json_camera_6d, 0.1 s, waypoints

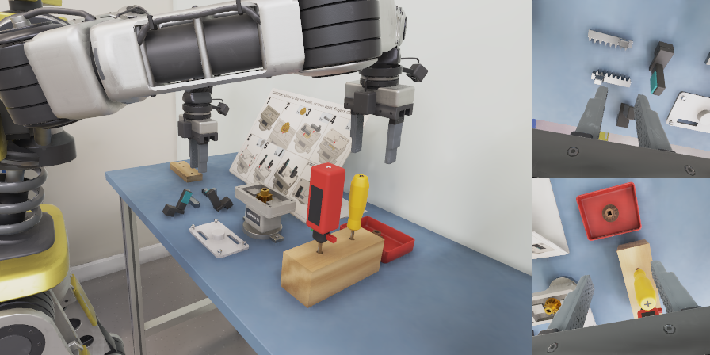R 196 -49 677, 4 91 41, 60 31 -74, 66. L -169 -30 918, -5 94 35, 61 30 -73, 32. Base. Camera 1256, 6 -94 -35
{"right": {"position": [0.196, -0.049, 0.677], "rotation": [0.799, -0.273, 0.537, 0.601, 0.308, -0.738], "gripper": 0.066}, "left": {"position": [-0.169, -0.030, 0.918], "rotation": [0.792, -0.175, 0.585, 0.609, 0.302, -0.734], "gripper": 0.032}, "base": [0.000, 0.000, 0.000]}

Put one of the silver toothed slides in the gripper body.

{"right": {"position": [0.148, -0.043, 0.620], "rotation": [0.799, -0.213, 0.562, 0.601, 0.313, -0.735], "gripper": 0.066}, "left": {"position": [-0.198, -0.010, 0.948], "rotation": [0.801, -0.165, 0.575, 0.596, 0.310, -0.741], "gripper": 0.032}, "base": [0.000, 0.000, 0.000]}
